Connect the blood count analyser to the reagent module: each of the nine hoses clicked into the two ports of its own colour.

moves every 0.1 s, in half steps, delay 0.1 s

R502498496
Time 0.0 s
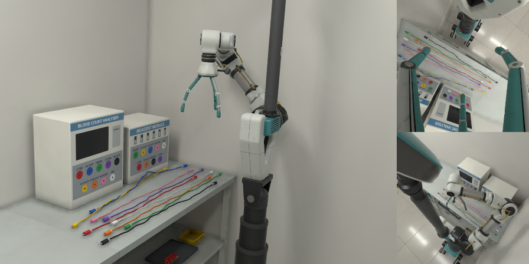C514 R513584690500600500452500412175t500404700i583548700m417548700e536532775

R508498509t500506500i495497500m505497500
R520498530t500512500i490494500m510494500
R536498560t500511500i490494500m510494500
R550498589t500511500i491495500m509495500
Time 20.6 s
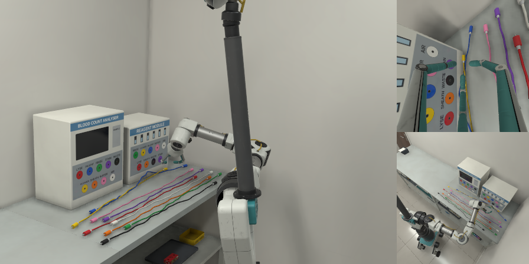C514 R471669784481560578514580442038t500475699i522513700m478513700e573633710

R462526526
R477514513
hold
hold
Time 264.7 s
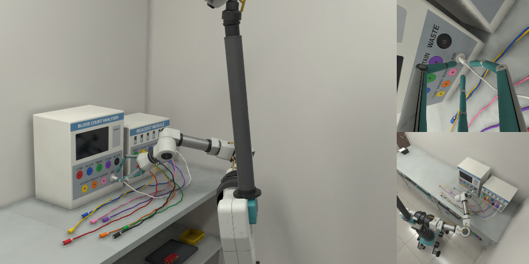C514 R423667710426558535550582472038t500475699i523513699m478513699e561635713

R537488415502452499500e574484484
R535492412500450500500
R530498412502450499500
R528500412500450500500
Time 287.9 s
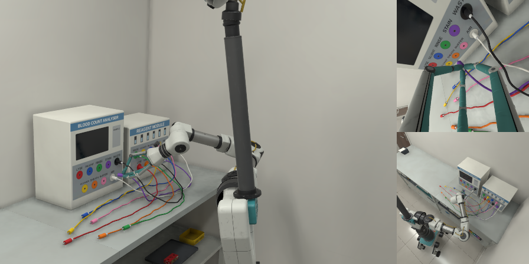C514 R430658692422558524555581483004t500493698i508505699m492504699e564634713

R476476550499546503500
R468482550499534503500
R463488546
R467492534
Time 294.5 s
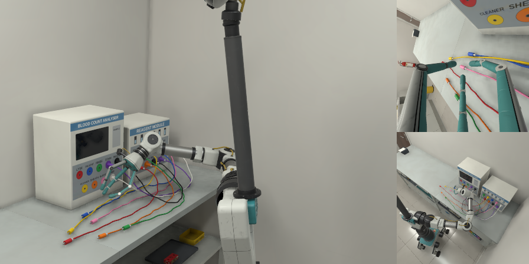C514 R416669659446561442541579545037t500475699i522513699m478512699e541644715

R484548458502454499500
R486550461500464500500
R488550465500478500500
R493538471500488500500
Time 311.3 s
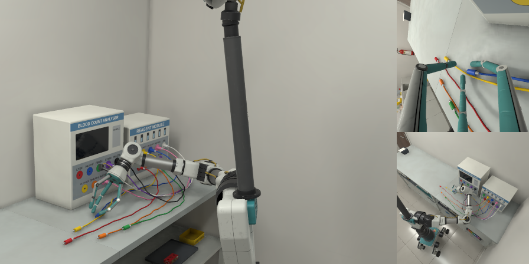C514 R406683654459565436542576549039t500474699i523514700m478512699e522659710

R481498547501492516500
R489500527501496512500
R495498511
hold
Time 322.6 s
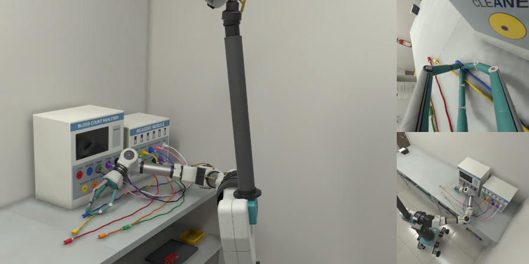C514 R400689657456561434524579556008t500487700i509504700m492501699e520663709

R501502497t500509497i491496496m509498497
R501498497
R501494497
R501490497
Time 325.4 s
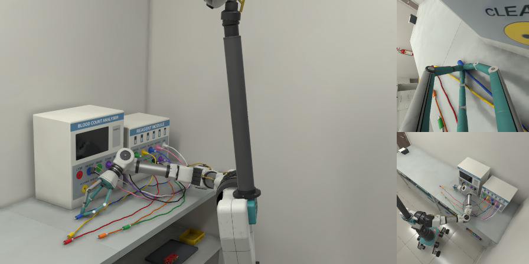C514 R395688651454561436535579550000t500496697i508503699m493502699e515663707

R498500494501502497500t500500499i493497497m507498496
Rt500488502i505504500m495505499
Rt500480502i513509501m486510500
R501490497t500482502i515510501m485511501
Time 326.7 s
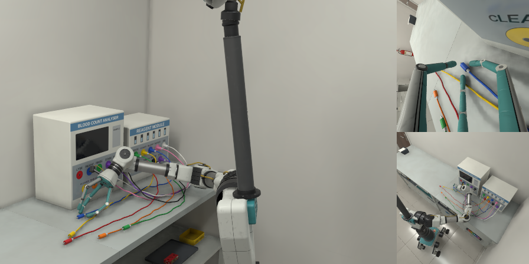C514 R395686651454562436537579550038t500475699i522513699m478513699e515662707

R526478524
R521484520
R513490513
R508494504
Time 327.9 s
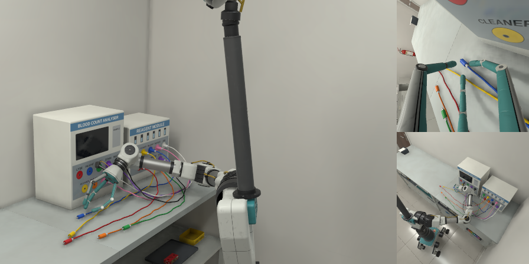C514 R399683656453561436536579550038t500475699i522513699m478513699e519660709

R483530478502500499500t500503499i495498499m505497499
R488528482t500500501i499500500m501500500
R495520489t500503500i498498500m502499500
R499514491t500504499i495497499m505497499
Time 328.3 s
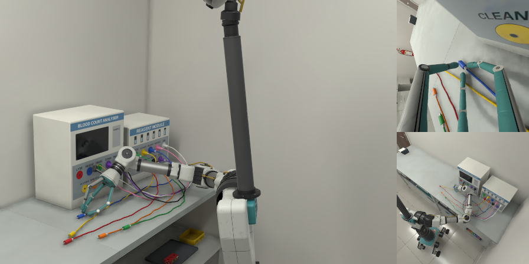C514 R396687653454562436536579550025t500480700i516510699m484509699e517662708

R497508492t500502500i500499500m501499500
R496504491t500501500i499500500m500499500
R496500491t500505499i495497499m505498499
R496500491t500509497i489494496m511495496
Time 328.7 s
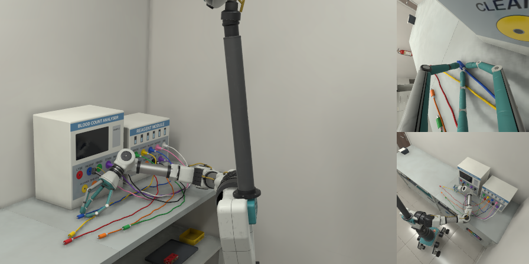C514 R396689652454562436536579550018t500484699i513507698m487507698e516663708

R498500494t500510497i488494496m512494496
R503498498t500496502i504503502m496503502
Rt500494503i506504503m494504503
Rt500494503i506504503m494504503
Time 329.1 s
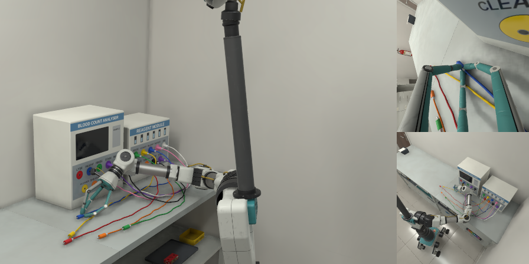C514 R395689652454562436536579550010t500488699i510505698m490505698e516663707

Rt500498501i504504502m495504502
Rt500500499i504504502m496504502
Rt500501499
hold
Rt500505500i496499500m504499500
R501504497i495498500m505498500
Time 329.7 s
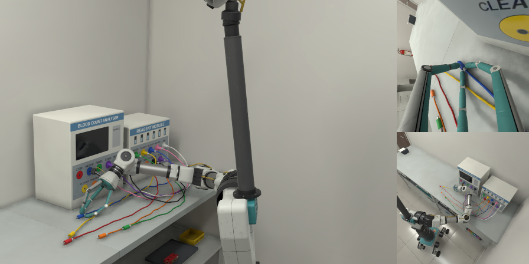C514 R396689652454562436536579550016t500485699i513506700m487506700e516663707

R501506497t500505500i494498500m505498500
Rt500501499i498500499m502500499
Rt500506498i492497497m508497497
Rt500509497i489496496m511496496
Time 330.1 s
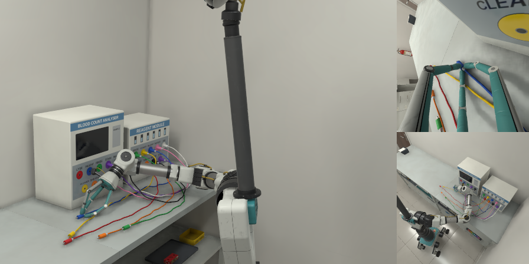C514 R396689652454562436536579550009t500488699i510504700m490504699e516663707

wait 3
R501500497
R501496497
R501492497
R502482499
R506466501
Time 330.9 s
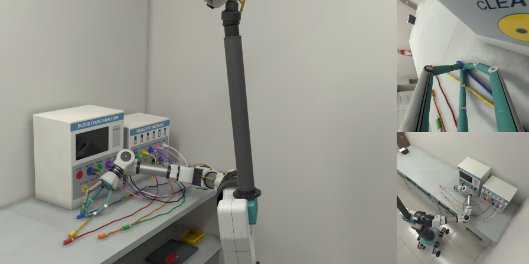C514 R396689652454562436536579550006t500490699i508504699m492504699e516663707

R508452504
R510448508t500508498i488494496m511494496
R509458506t500509497i487493495m513493495
R506472506t500509497i486492494m514492494
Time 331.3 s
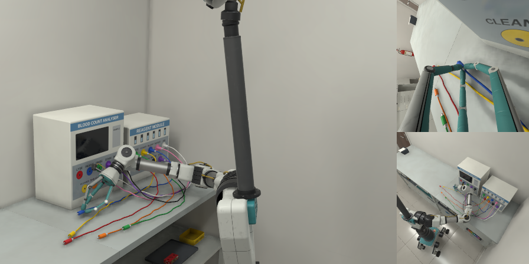C514 R396684653454562436536579550005t500492699i508505700m492505699e516661708

hold
hold
hold
hold
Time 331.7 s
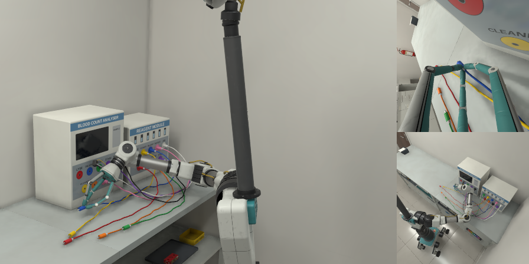C514 R397680654454562436536579550004t500492699i508504699m492504699e516660708

R509494499500508500500
R516488502498518501500
R527480504498530501500
R535472505498540501500
R537468509498548501500
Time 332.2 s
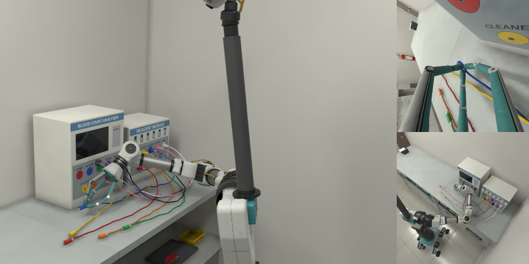C514 R399679655447561441541579545004t500492699i508504699m492504699e524657711

R538466510497550502500
R537466512497552502500
R536466510497552502500
R534464511497552502500
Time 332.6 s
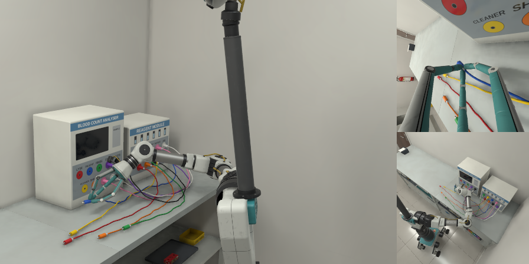C514 R403674658432560458551580531004t500492699i508504699m492504699e537650714

R533464509497550502500
R529464512496550501500
R529464512497552499500
R526464514497552499500
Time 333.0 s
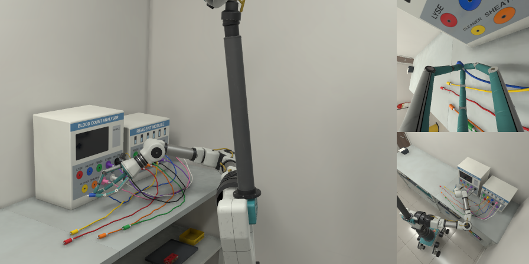C514 R408669662422559478557581514004t500492699i508504699m492504699e543644715

R526464514498554501500
R522462514498552501500
R520462515497554502500
R518462517497554502500e452498496
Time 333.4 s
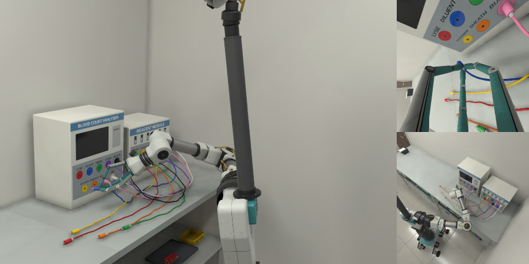C514 R411664665419558497558581499004t500492699i508504699m492504699e541644715

R515462519497554502500
R510462522498552501500
R502466525498552501500
R491470526498548501500
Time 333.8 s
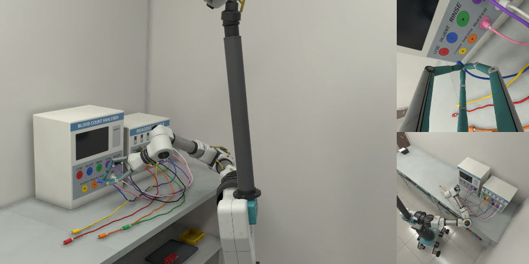C514 R413658670421558520554582480004t500492699i508504699m492504699e532644714

R479476526498542501500
R472484526500530500500
R470492523500516500500
R478496514
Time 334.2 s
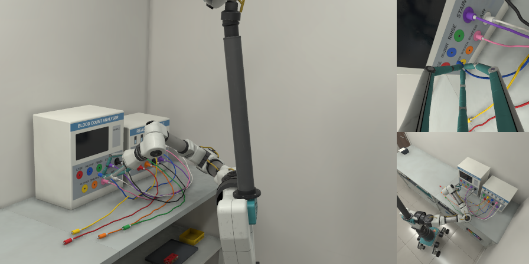C514 R410654677428558539547582466004t500492699i508504699m492504699e517645710

R487498509
hold
hold
hold
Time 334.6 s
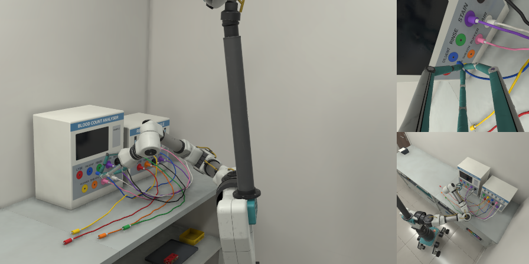C514 R408654679429558540547581466004t500492699i508504699m492504699e516645710

hold
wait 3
R491496504
R478496510502500499500
R471496514
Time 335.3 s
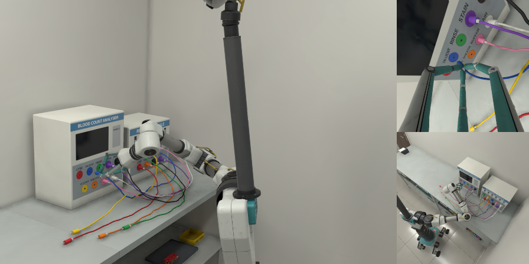C514 R407654680429558540547582466004t500492699i508504699m492504699e516645710

R473496513
R481496511
R487496506500500500500
R489496502
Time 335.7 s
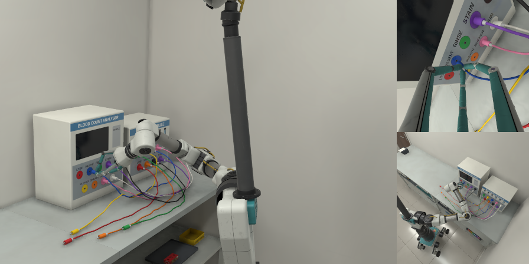C514 R403654682429558540547581466004t500492699i508504699m492504699e514645710

R491496501
R489494505
R485492510
R480492513
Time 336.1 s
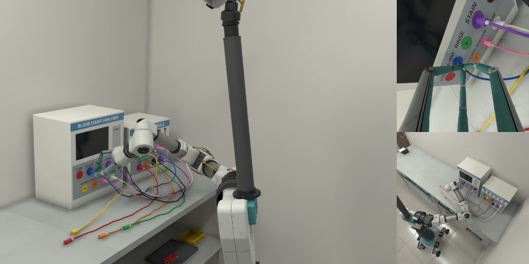C514 R401654683429558540548581466004t500494698i508505700m492506699e513646709

R475492517
R473494518
R473496518t500506498i485489494m514489494
R475498517
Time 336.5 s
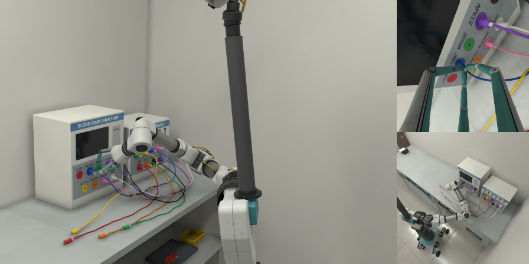C514 R400653684429559539548581466005t500497697i508508699m492509699e512646709

R482500512
R493500504
R503504498
R510504493
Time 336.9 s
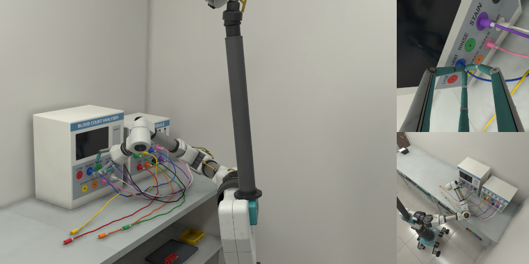C514 R399653684429559539548581466005t500498697i508509699m492510699e512646709

R513504491
hold
hold
R506498494t500508497
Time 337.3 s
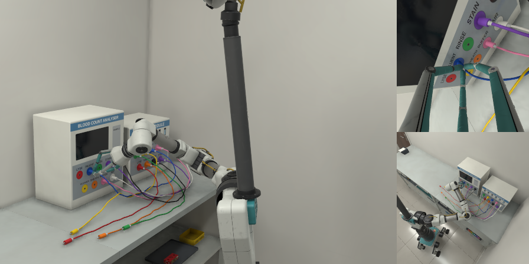C514 R400654683429558540547581466004t500494698i508504700m492505699e513646709

Rt500506498i488494495m512493495
Rt500502500i492497497m509497498
hold
Rt500503499i491497497m508497497
Rm509497497
Rt500502499i493498497m507498497
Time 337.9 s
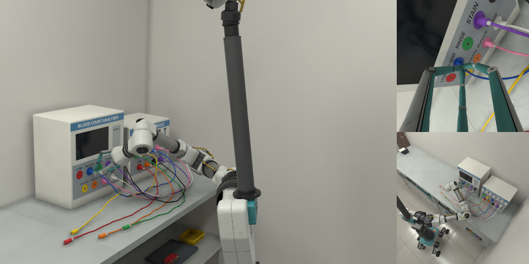C514 R400654683429558540547581466000t500495698i507502699m493502699e513646709

R499498498t500493501i502503499m498503499
R502492496t500483501i511509500m488509500
R511484491t500482502i514511501m485510501
R525476481500496500500t500488501i512508501m488508501
R538474470500488500500t500496500m495503500
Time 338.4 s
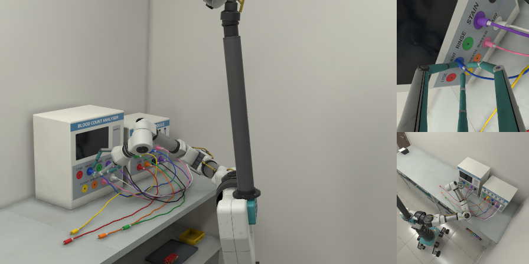C514 R401653683429558540547581466032t500477699i519511699m481511699e513646709

R545478460502476499500t500499500m499501500
R550486449502464499500
R553496443502458499500
R551506437502454499500
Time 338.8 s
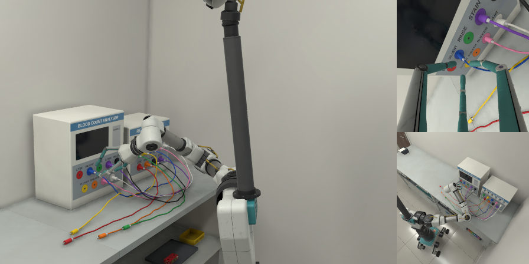C514 R407651676424558530552581473038t500475700i522513699m478513699e518644711

R549512436502452499500
R543518435502450499500
R541522436502450499500
R541526436502450499500
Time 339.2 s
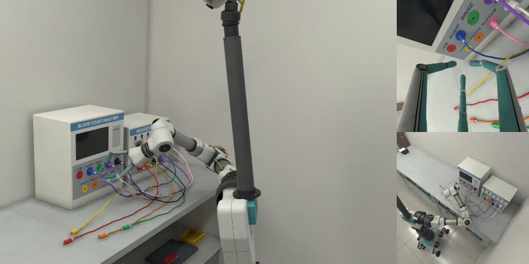C514 R415654663419558508558581491038t500475700i522513699m478513699e534643714

R539528436502452499500
R537530437502452499500
R534530436502452499500
R533532437502452499500
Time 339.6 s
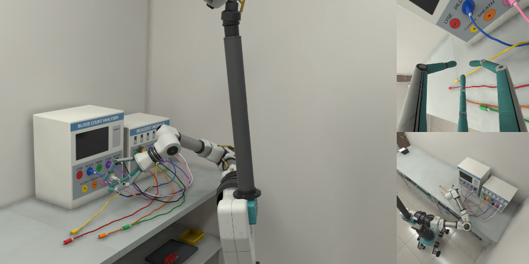C514 R421659652420559487558581508038t500475700i522513699m478513699e545641715

R531534436502452499500
R530534437502452499500
R527536436502450499500
R525538437502450499500
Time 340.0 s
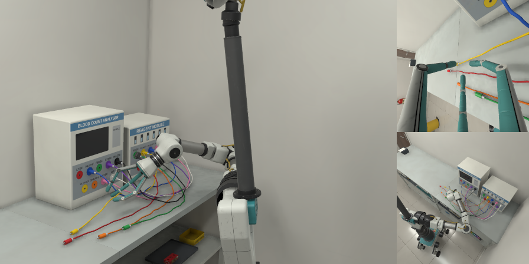C514 R426664642426560469556580522038t500475700i522513699m478513699e549641715

R524538436502450499500
R523540437502452499500
R518544437502452499500
R514548438502452499500
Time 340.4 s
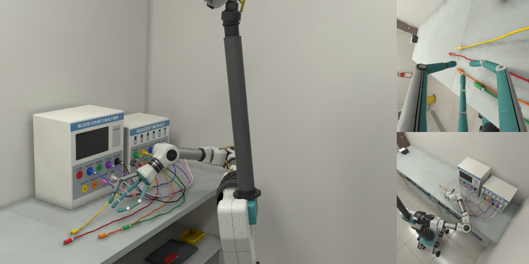C514 R431672630439561449547579539038t500475700i522513699m478513699e548643715

R506550441502458499500e458532499
R500550447500472500500
R498542458
R498530472500494500500
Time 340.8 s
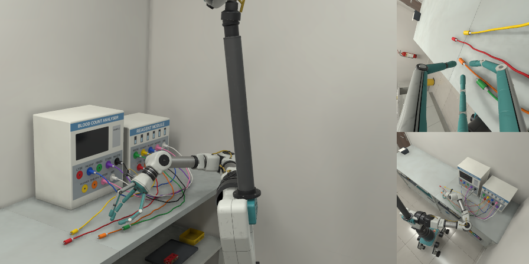C514 R432680621450561439539579547038t500475700i522513699m478513699e541648714

R499518484
hold
hold
hold
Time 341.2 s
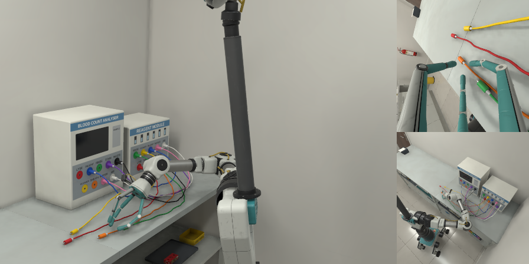C514 R432683619451561439539579548038t500475700i522513699m478513699e540650714

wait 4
R483508478t500506500i495497500m504497500
R468520459t500510500i491495500m509495500
R466528456t500504499i495497499m505497499
R476526468t500501500i499500500m501500500
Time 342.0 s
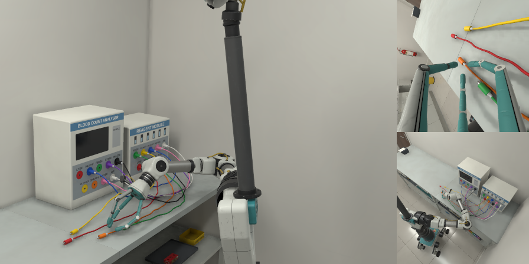C514 R429685616451561438539579548023t500483700i516509699m484509699e533653713

R490520485501500502500t500502500i498499500m502499500
R497516492t500505499i495497499m505497499
R497510492t500501500i499499500m501499500
R496504491t500501500i499499500m501499500
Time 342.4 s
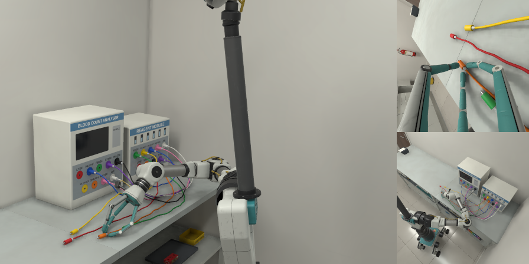C514 R426689613450561439538579548016t500485699i513507699m488507698e531655713

R496500491t500505499i494497499m505497499
R496500491t500510497i489494496m511494496
R499498496t500498501i502501501m498501501
R503498498i505503502m496503502
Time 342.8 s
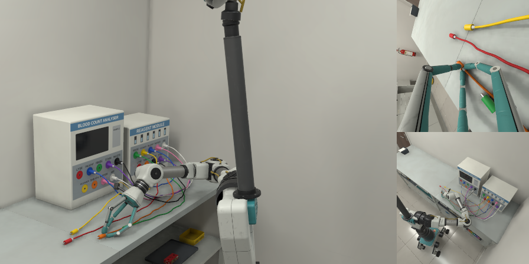C514 R425689612450561439538579548007t500490698i509504698m491504697e530656712

Rt500494502i505504502m495504502
Rt500499500
Rm497503501
Ri502503501
hold
Rm497504501
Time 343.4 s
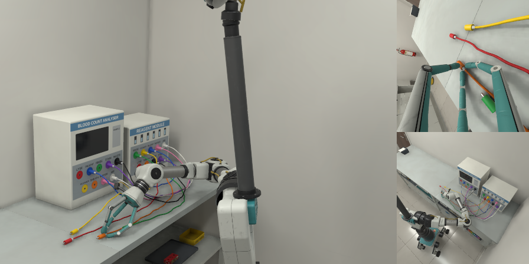C514 R426689612450561439538579548016t500485699i512506699m488506699e530656712

Rt500505500i497499501m503500501
R502502499i496499500m503499500
R502504499t500505500i495498500m504499500
Rt500499500i495498500m505498500
Ri499501500
